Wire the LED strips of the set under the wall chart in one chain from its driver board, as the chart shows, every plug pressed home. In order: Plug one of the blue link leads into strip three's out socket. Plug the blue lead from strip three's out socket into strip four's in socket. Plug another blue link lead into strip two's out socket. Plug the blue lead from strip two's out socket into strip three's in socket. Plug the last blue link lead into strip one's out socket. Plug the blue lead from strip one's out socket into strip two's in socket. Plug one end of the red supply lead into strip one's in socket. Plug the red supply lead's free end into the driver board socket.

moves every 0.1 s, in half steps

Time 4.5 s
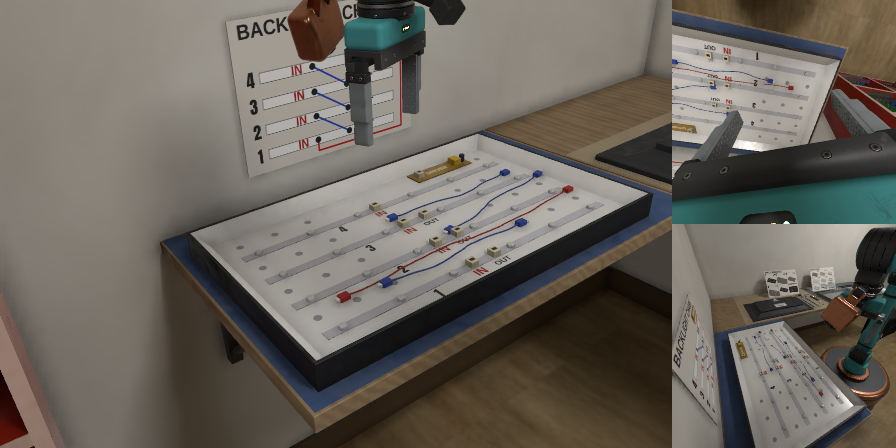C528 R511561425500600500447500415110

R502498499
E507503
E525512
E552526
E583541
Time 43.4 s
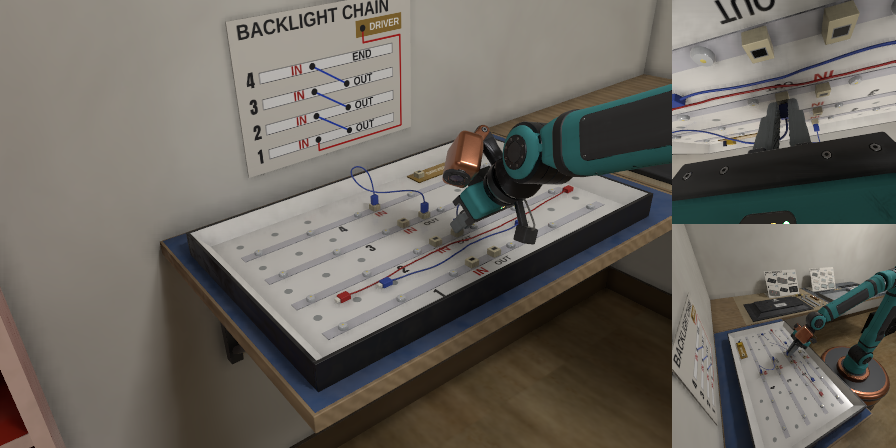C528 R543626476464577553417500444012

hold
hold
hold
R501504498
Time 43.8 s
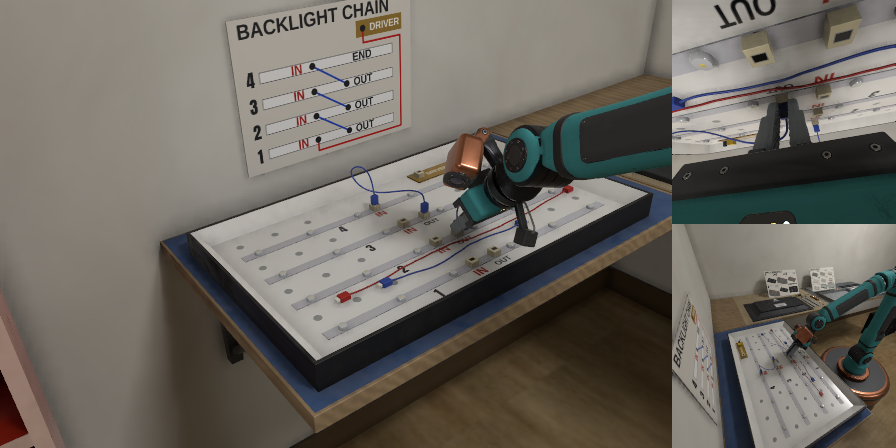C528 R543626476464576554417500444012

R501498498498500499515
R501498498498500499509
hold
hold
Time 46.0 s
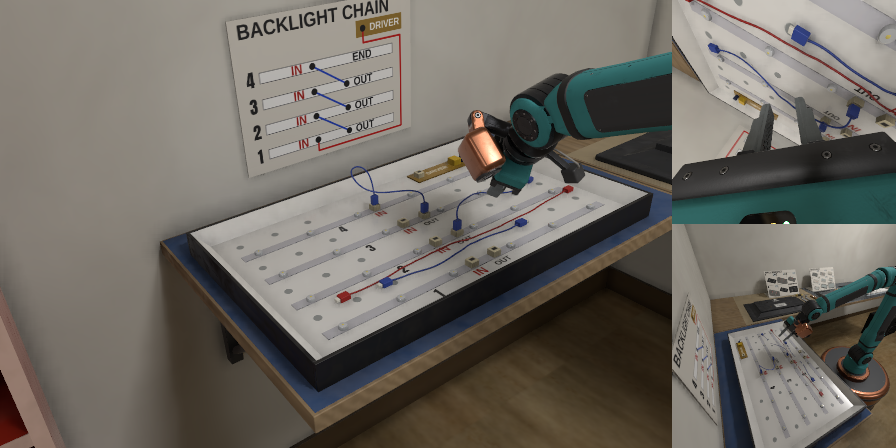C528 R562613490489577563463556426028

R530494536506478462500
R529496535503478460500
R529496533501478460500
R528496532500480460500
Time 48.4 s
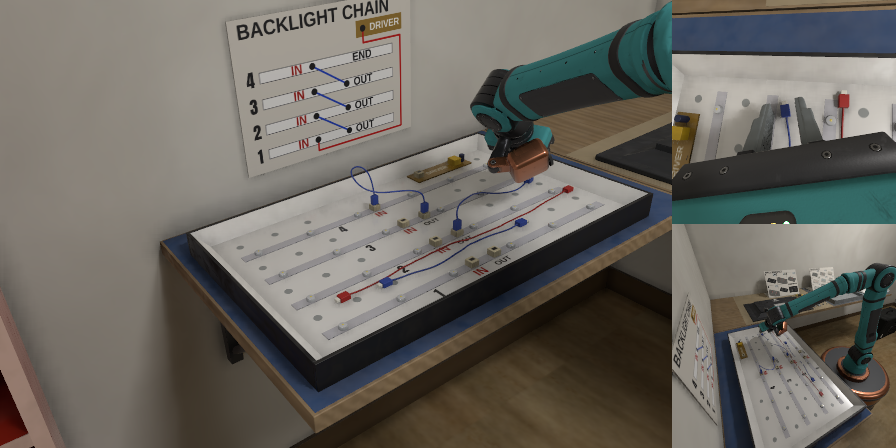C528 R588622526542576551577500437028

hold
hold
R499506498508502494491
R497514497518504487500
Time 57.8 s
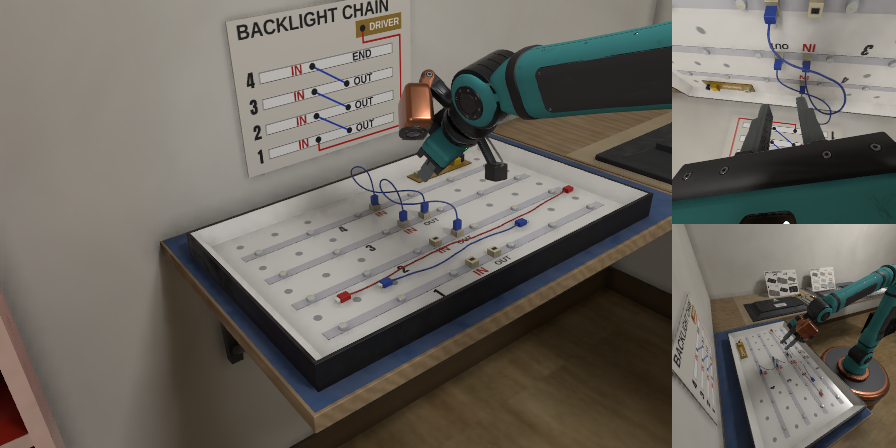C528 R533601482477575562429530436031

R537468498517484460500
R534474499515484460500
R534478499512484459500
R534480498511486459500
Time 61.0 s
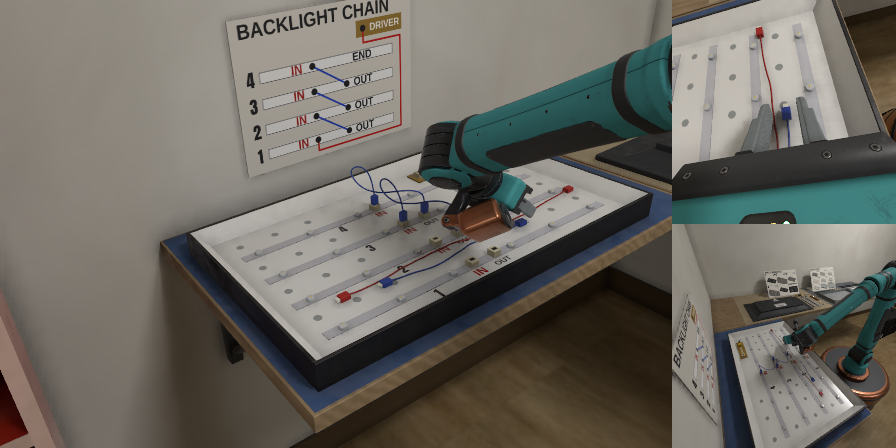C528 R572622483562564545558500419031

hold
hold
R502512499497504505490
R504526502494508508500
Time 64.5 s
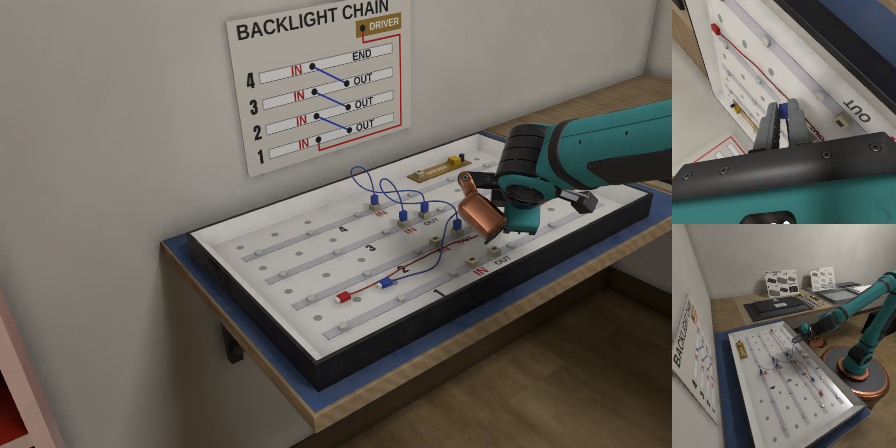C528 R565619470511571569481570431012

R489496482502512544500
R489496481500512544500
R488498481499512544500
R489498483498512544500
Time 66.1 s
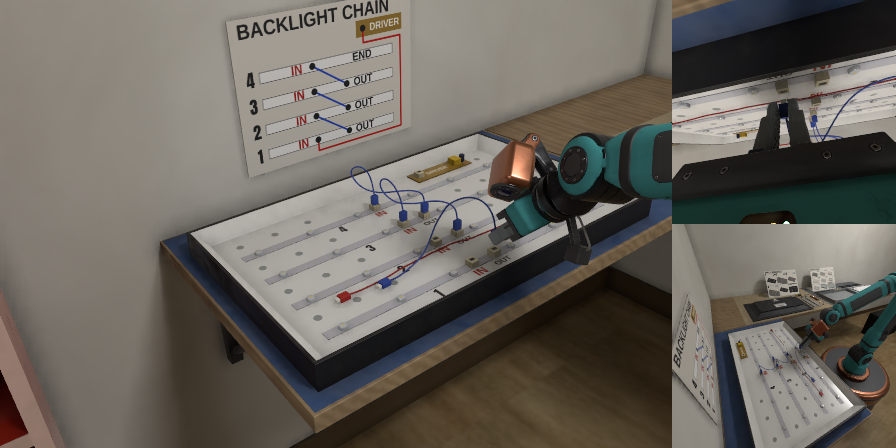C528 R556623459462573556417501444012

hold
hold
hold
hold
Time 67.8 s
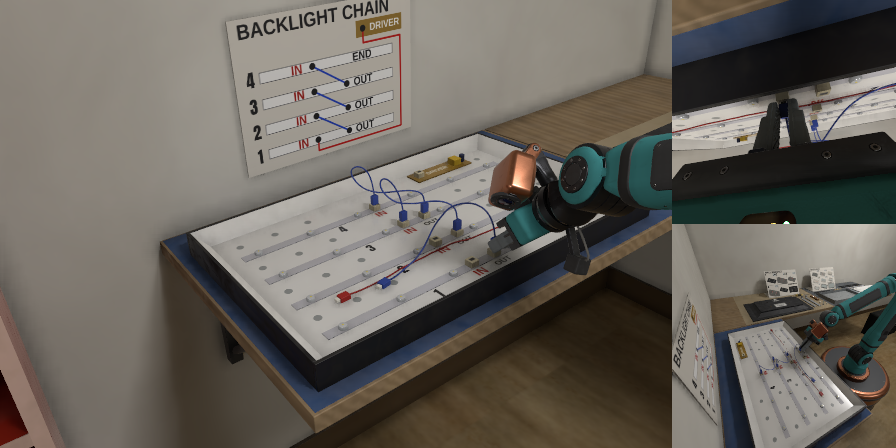C528 R555625459461573557417500444012

hold
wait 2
R503504499
R503500499499500497514
R503498499499500497509
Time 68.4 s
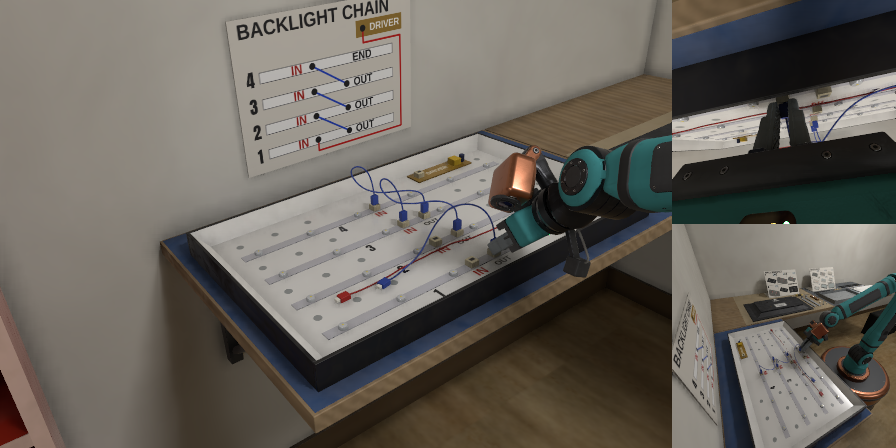C528 R555626459461573557417500444015

hold
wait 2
R501498498
hold
hold
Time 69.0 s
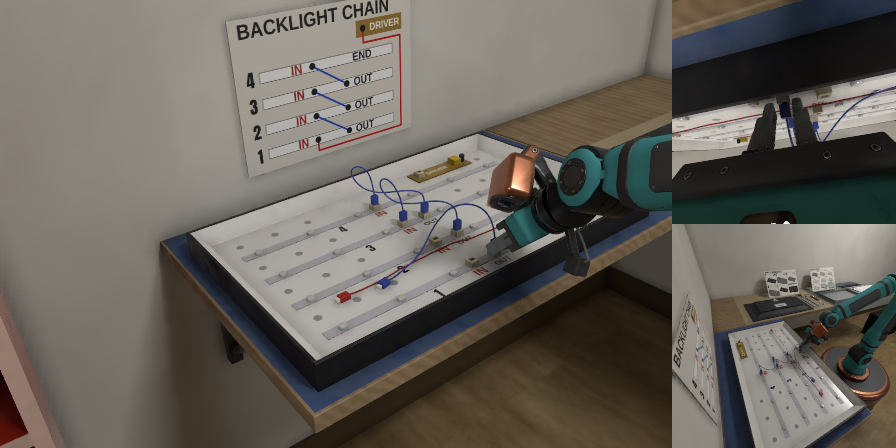C528 R556626459462573557417501444021

R513472481
R520448467499500504510
R514424460492504512500
R496424471484508522500
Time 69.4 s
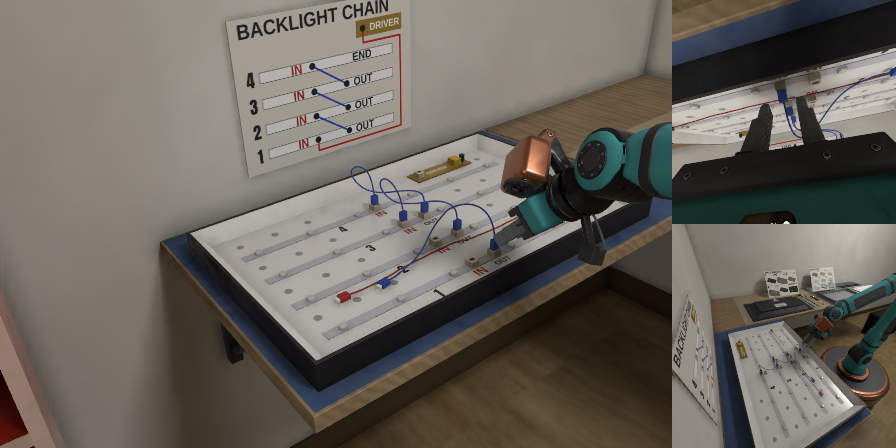C528 R558617454460573555417496445031

R477438483479512528500
R470454488476514531500
R467468489472516531500
R467476490470514532500
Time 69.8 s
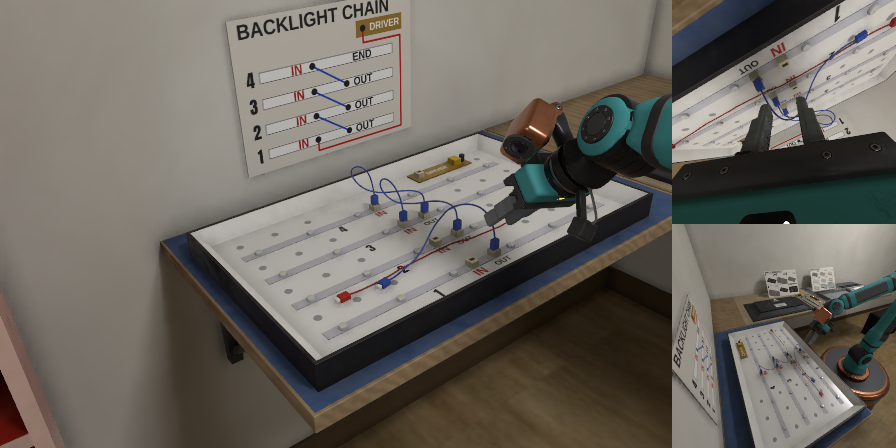C528 R553610452452573549415475454031

R467480490468514530500
R466482490467514528500
R466484489464514528500
R467488490464514527500
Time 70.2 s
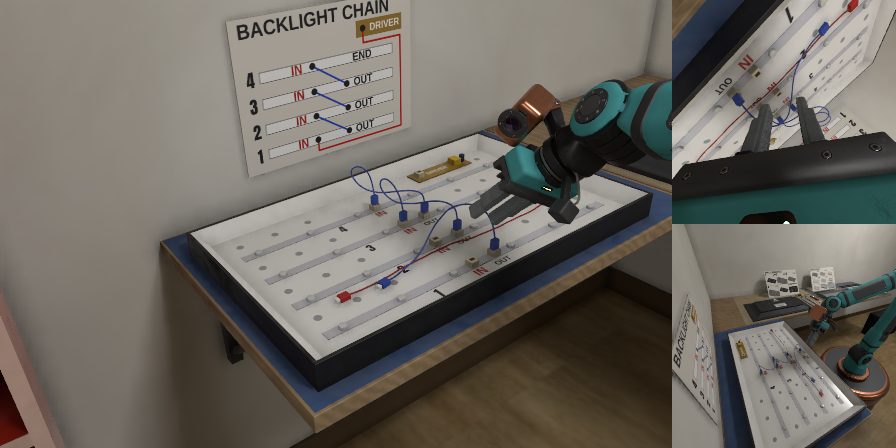C528 R546607450441572537419449472031

R467488490464514523500
R469490490463514522500
R467492490462512519500
R467494491460512520500
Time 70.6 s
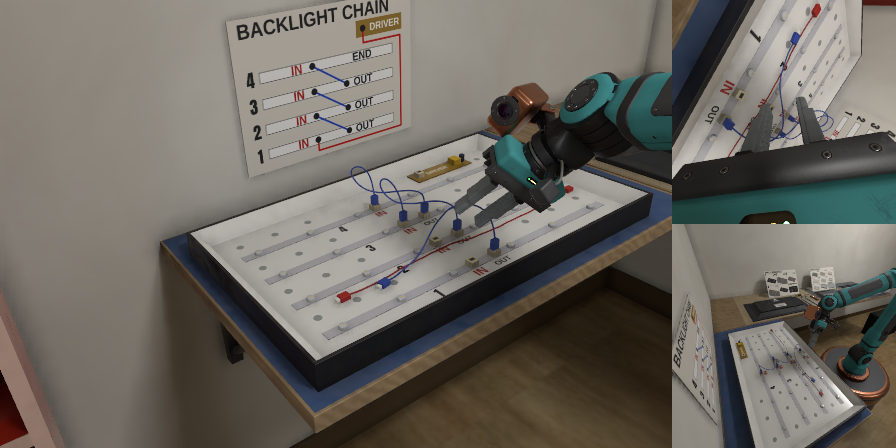C528 R541606449435571527424435490031

R467494491459512516500
R469496490458514513500
R469496490457514512500
R468496490457512510500
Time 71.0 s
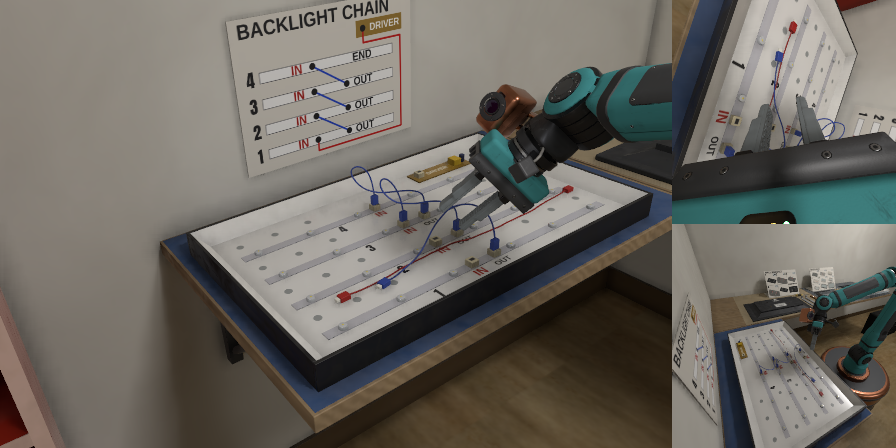C528 R534605447430571513431429517031

R468500492457512507500
R469500492456512505500
R470502493456512504500
R470502491456512503500
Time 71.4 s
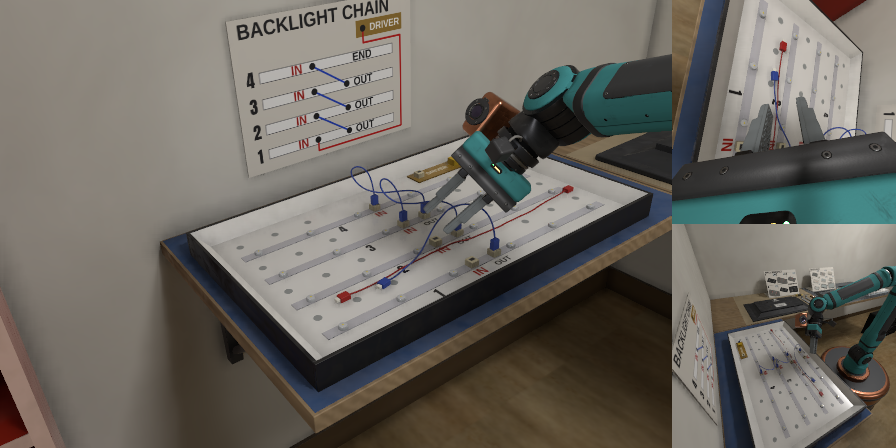C528 R528606446428570498436435541031

R469504493456512499500
R467506492456512496500
R468508494456512493500
R468510494458512493500
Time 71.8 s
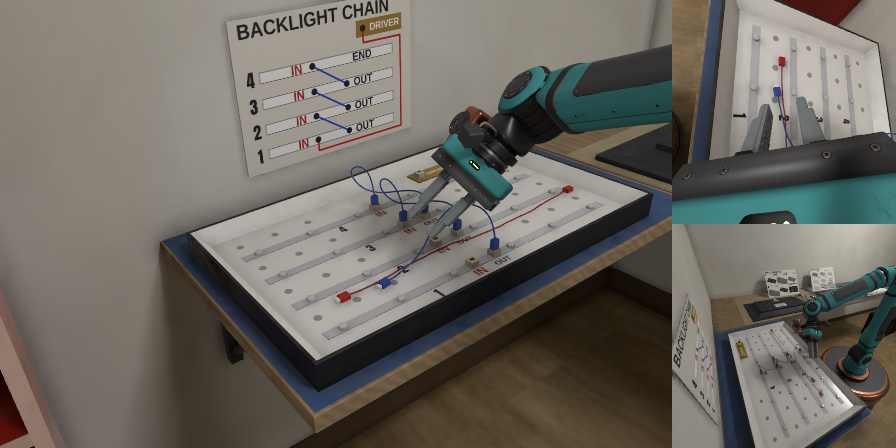C528 R522607445430570485439452562031

R468514494458512492500
R469516492459512489500
R467520494457512486500
R469524493458510484500
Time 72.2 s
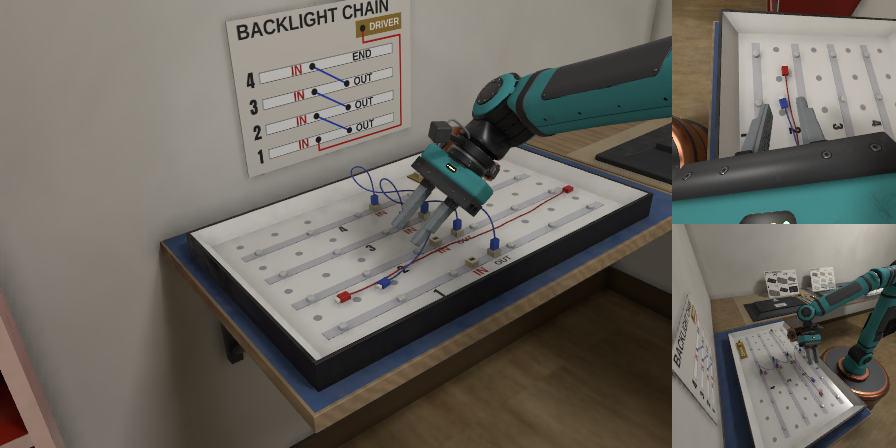C528 R516611444433569472441475577031

R469534493458510483500
R471540495462510483500
R477548493472508486500
R486548495484504491500
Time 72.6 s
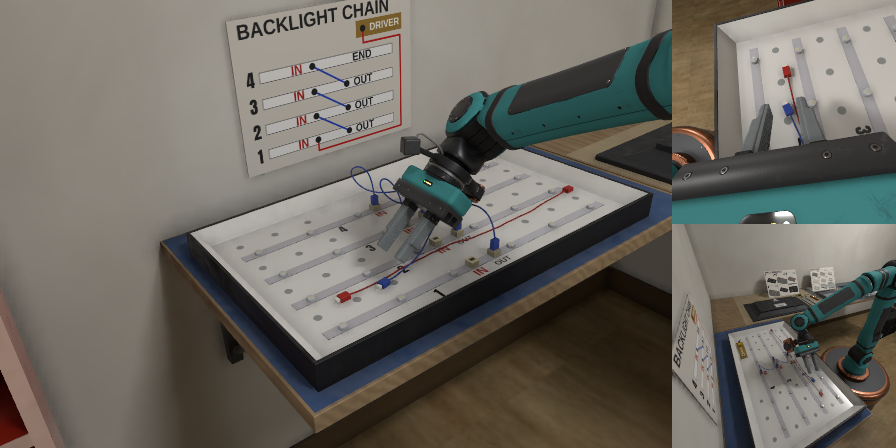C528 R511619443438568461445498583031

R494532494493502496500
hold
R501500499
R501498499
hold
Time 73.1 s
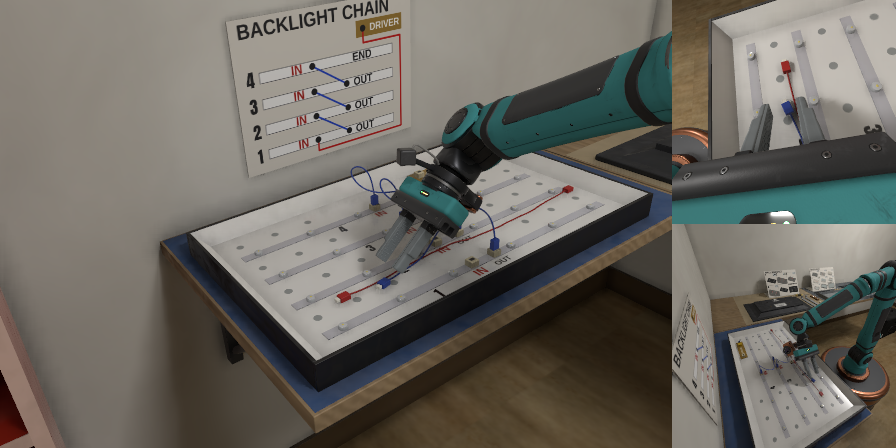C528 R511622443439568460445500584031

R500500497500498500490
R496504496499484501500
R492512494497470506500
R489520494497460505500
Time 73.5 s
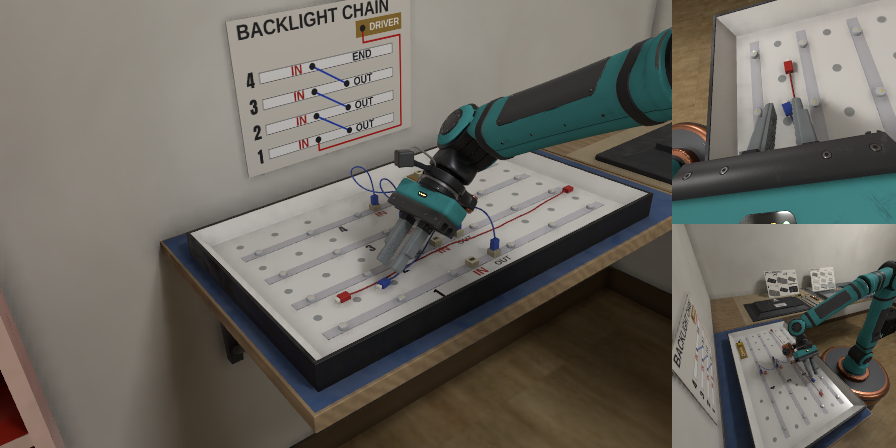C528 R510623443441567454438500579021

R489522493497462505500
R491522491497474502500
R495522492
R496514493
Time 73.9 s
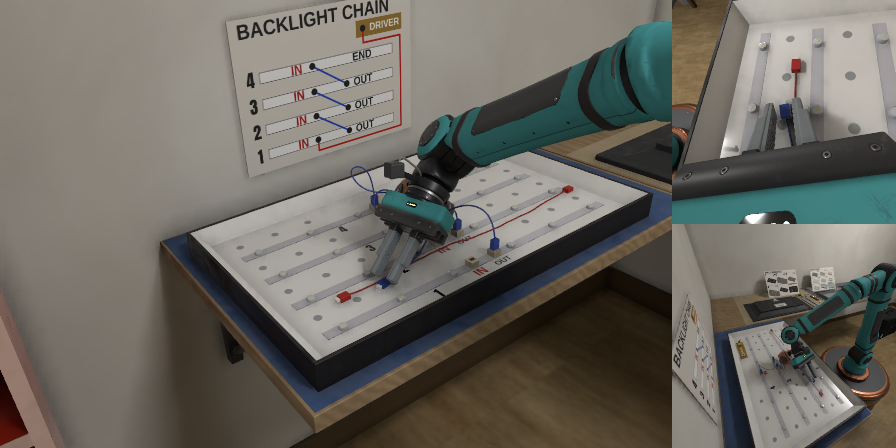C528 R508628442449565443425500567021

hold
hold
R499500498500500500479
hold
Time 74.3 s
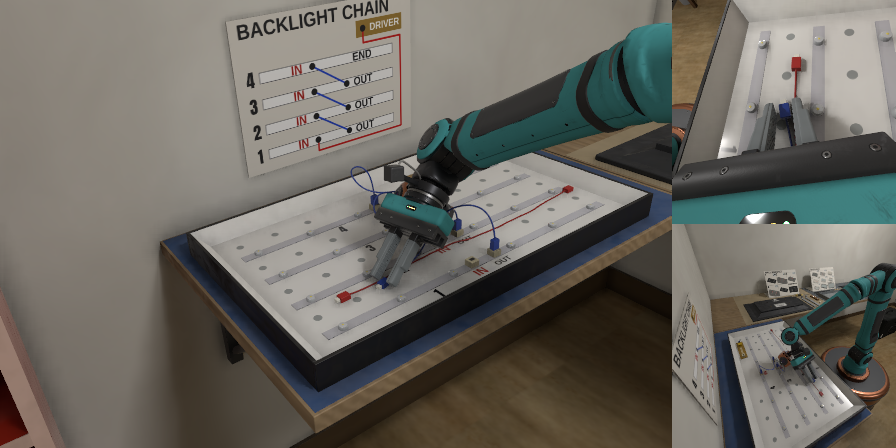C528 R508628442449565443425500567015

hold
R500500496
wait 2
R503468496504500503500
R504438498506500506500
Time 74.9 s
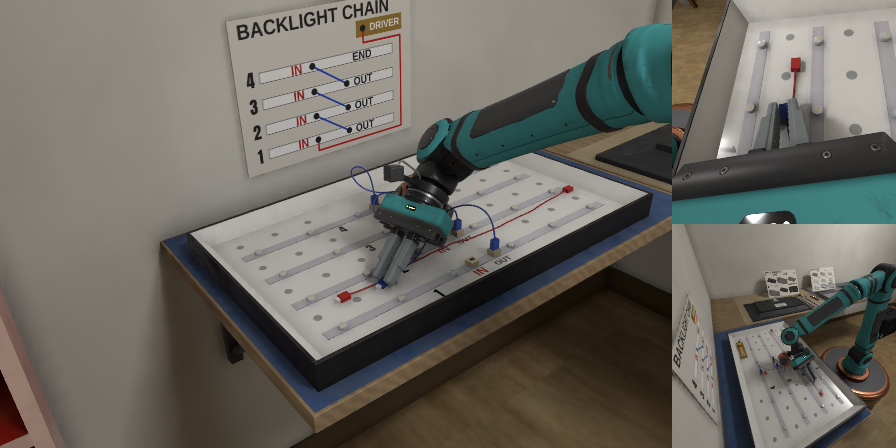C528 R508628442449564443425500567012

R509418504517498514500
R514426508525498520500
R517442513532496525500
R518454512536496526500
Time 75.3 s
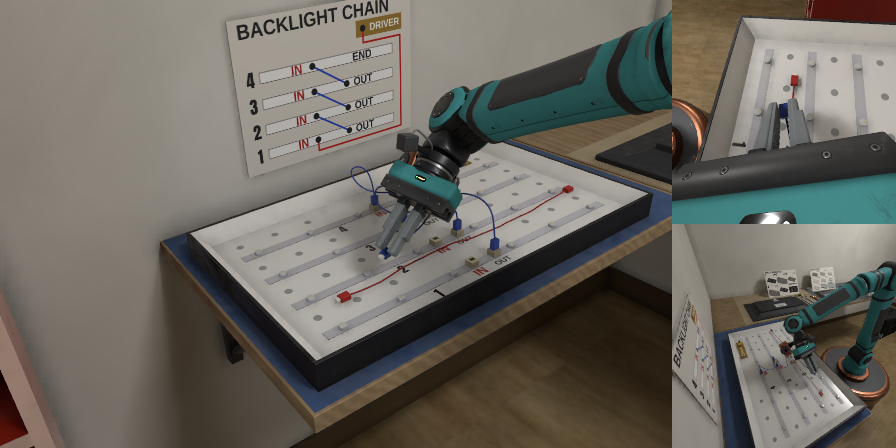C528 R510615443443566451425483564012

R518464514538496524500
R516468513539496522500
R516472515539496518500
R517476514541494517500
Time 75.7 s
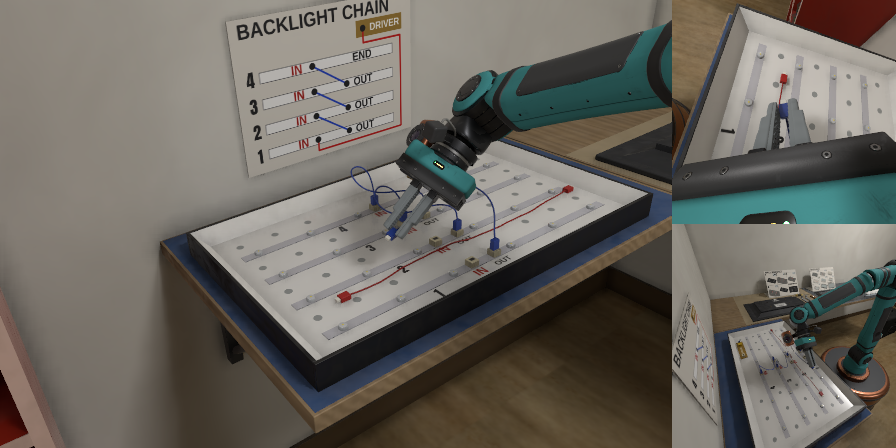C528 R513609446434567465428458555012

R517480514542494515500
R518482513543494512500
R517484514544494509500
R517486514544494508500
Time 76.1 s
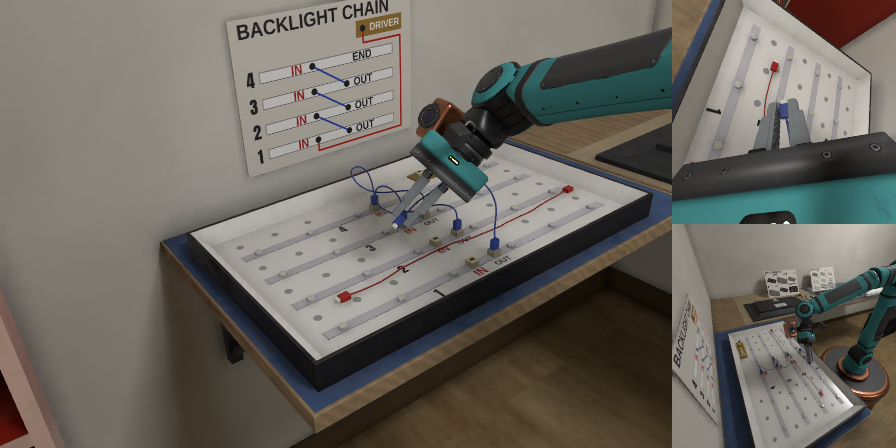C528 R516606449430569480430440538012

R516488514544494505500
R516492514544494503500
R516492515544494500500
R517494518543494498500
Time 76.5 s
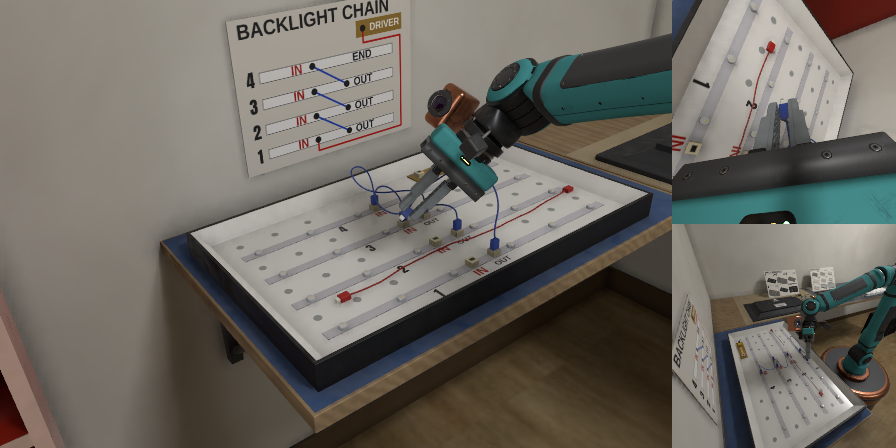C528 R519605452429570496430430517012

R518494516543494495500
R517496517544492494500
R517498517544492490500
R517500518543492488500
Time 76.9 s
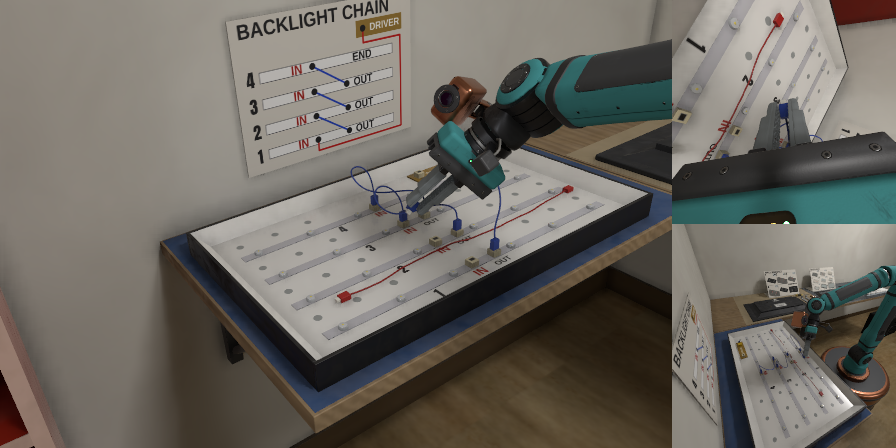C528 R522604456431572512428431494012

R518502516542492486500
R518504517541492485500
R519504518540490481500
R519504519538490478500
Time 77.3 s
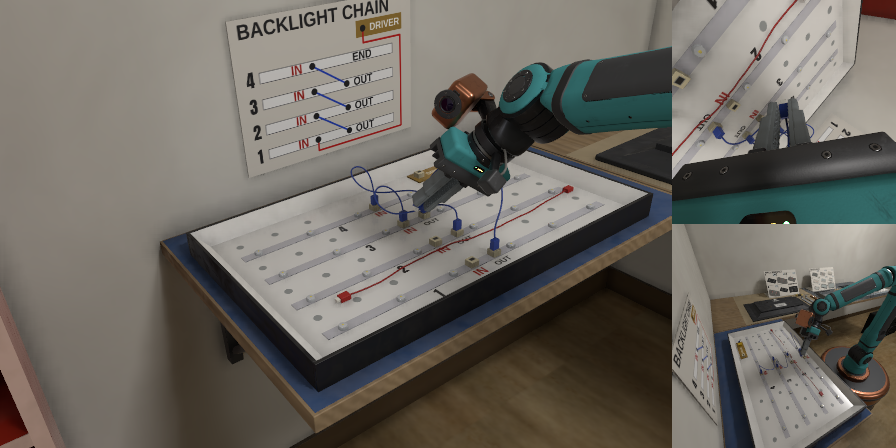C528 R525605460437573527422443474012

R519508519535490477500
R519512518535490476500
R520516520533490474500
R520518520532490470500
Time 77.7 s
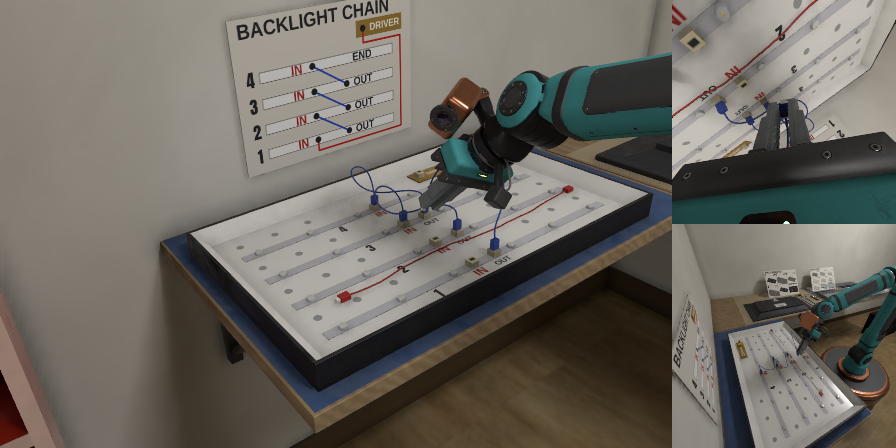C528 R528608463446575539418462458012

R520522520530490468500
R520528520528490468500
R519540519525488468500
R518552517522490471500
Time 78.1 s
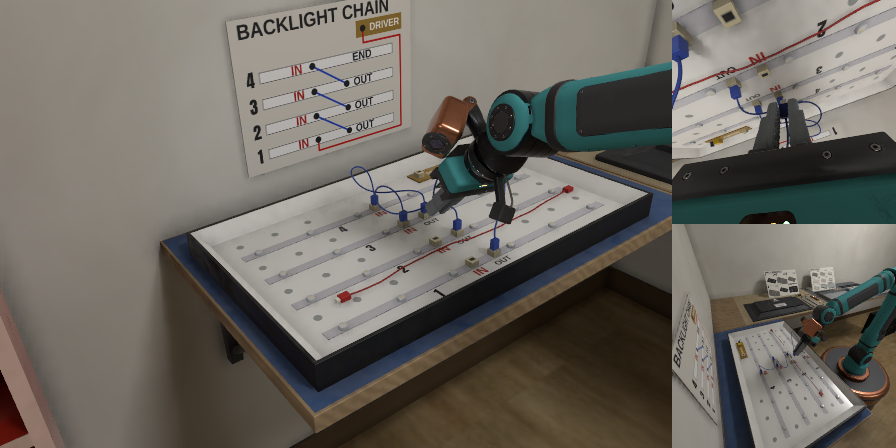C528 R531612467457576548416485448012

R512556512515494478500
R507552505509496489500
R504532501
R503514499501500498500
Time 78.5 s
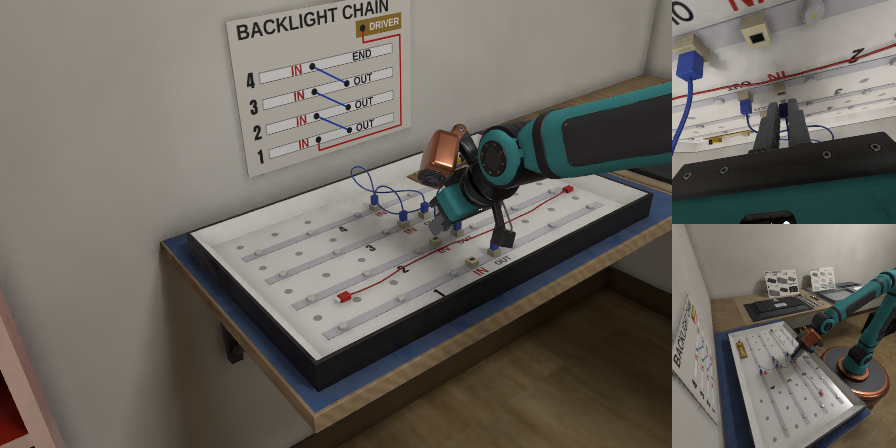C528 R533623469464576553417500444012

hold
hold
hold
R501502498
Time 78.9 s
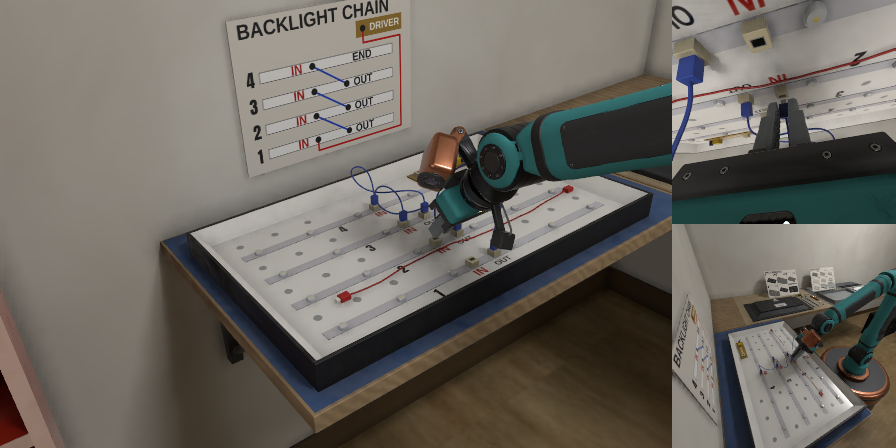C528 R533623469464577553417500444012

R502504501
R502508501
R503510499500498500500
R501512498
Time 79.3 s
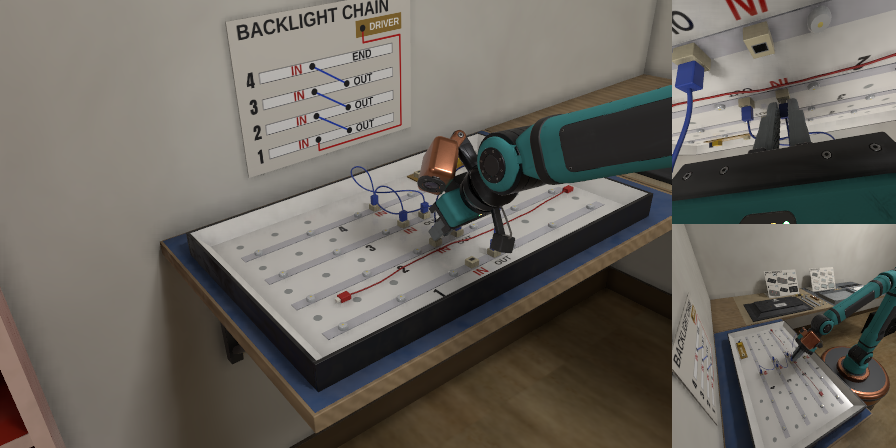C528 R533625469464577553417500444012

R501512498
R501514498
R501516498
hold
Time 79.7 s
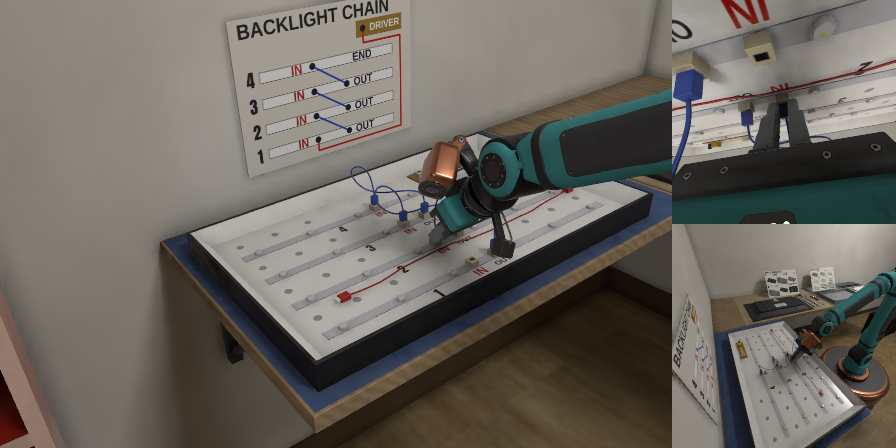C528 R533626469463576554417500444012

R501510498
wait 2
R501504498
R501500498498500499514
R501498498498500499509
hold
